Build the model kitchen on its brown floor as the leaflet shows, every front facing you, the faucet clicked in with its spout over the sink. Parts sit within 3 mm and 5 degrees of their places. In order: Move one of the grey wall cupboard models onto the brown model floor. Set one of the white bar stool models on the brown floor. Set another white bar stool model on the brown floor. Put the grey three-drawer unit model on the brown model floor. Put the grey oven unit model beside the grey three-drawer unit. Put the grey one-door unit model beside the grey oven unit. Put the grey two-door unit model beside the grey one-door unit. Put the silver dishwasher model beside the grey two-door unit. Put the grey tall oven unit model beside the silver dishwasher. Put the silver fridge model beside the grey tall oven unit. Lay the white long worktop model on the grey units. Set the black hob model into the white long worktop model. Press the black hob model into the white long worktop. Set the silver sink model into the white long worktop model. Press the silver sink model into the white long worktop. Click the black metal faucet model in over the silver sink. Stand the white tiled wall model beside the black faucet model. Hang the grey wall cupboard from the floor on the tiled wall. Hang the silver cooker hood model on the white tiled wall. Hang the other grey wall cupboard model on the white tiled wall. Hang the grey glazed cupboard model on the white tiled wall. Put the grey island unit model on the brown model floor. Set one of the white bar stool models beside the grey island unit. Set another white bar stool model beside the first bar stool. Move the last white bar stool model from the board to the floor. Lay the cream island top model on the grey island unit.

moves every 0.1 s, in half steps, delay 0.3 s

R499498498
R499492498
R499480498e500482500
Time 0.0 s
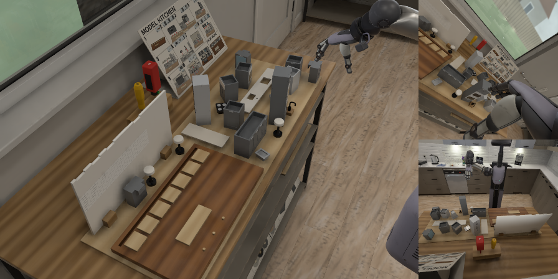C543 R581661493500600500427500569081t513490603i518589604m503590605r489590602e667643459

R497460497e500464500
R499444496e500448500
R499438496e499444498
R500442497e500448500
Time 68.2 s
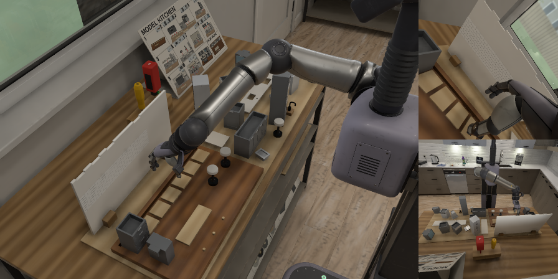C543 R464712445502600501411501546064t512500604i520577606m505577605r492534555e538644477

hold
hold
hold
hold
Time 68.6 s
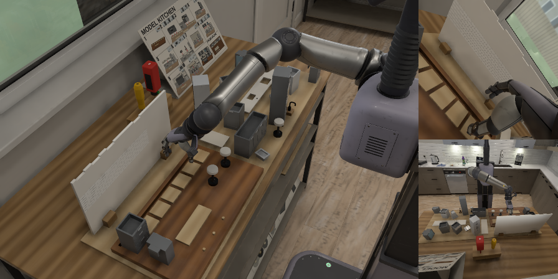C543 R470712457502600501411501546064t512500604i520577606m505577605r492534555e546644491

hold
hold
hold
hold
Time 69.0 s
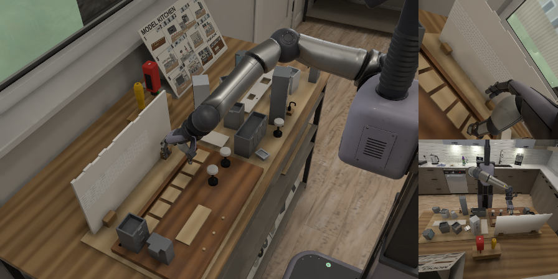C543 R470712455502600501411501546064t512500604i520577606m505577605r492534555e546644491

R509492516t500498500i500503500m500503500
R520486538500498500500
R532476572
R542468596500496500500e548466588
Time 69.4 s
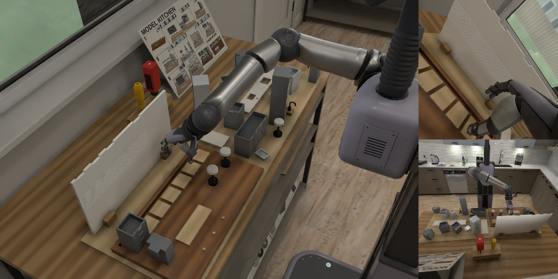C543 R470712456502600501411501546064t512500604i520577606m505578605r492534555e546644491

R550460618500496500500e566464602
R555456626500494500500e579466606
R557456632e590472602
R557456632500494500500
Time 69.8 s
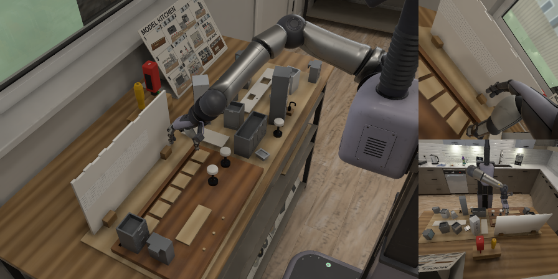C543 R475708468502600501410501544069t512499604i520580606m505580605r492534555e551639500

R559456634
R557456632500494500500
R559458634e605500568
R559464634500496500500e604512561
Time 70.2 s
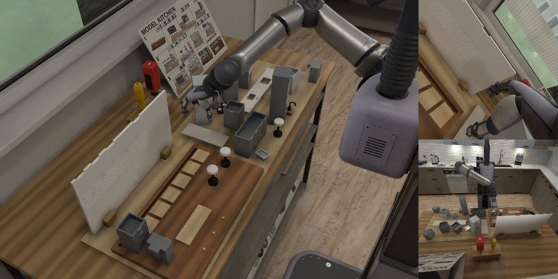C543 R485700492501600501409500541069t512498604i520580606m505580605r492534555e566634518

R558476637500496500500e601522554
R558488637500494500500e596526545
R558498637500494500500e586530537
R558506637500494500500e580534529
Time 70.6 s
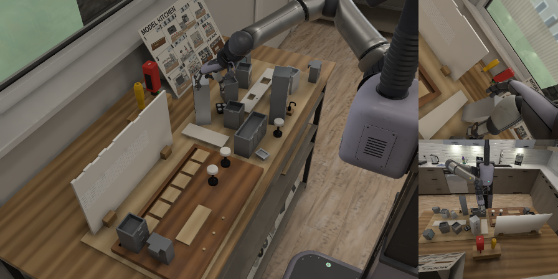C543 R495694516500600501408500539069t512498604i520580606m505580605r492534555e584633531

R557520635e569538523
R557534632500496500500e558544519
R556546631500496500500
R555554629502494499500
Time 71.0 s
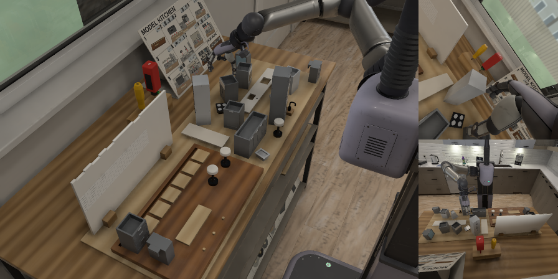C543 R505694540500600500406500535069t512498604i520580606m505580605r492534555e600638538

R555558629502494499500
R555558626
R553554621500496500500
R548550609501496502500
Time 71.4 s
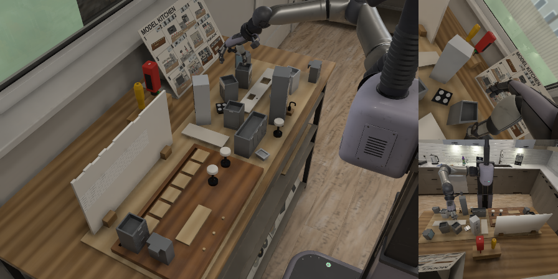C543 R515702563500600500405500533069t512498604i520580606m505580605r492534555e609645540

R538540588
R528528563
R516514534
hold
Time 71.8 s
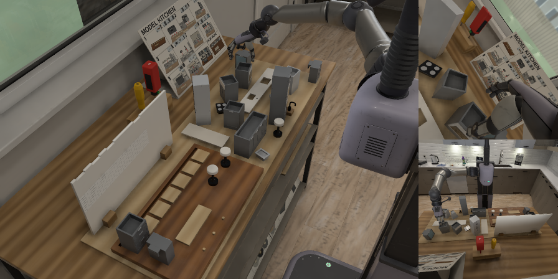C543 R524712584500600499405500530069t512498604i520580606m505580605r492534555e609651541

hold
hold
hold
hold
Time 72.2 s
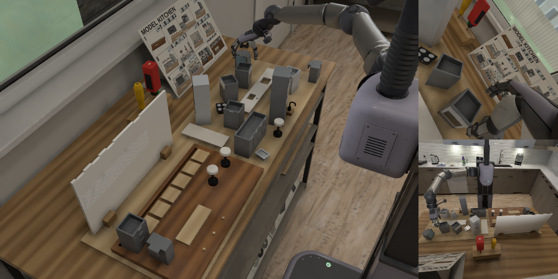C543 R526714591500600500405500530069t512498604i520580606m505580605r492534555e607654541

R500498497500498500500
R499498496
hold
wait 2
R497506490
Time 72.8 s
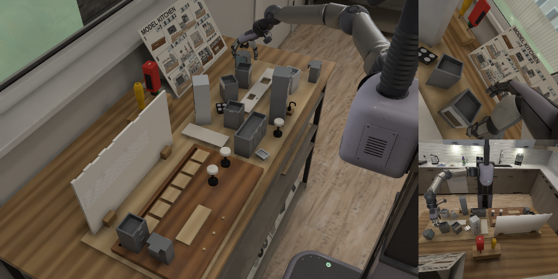C543 R526714591500600500404500529069t512498604i520580606m505580605r492534555e607655541

R493516482
R492526478
R492530481
R495534488e496518501
R498536494e494520500
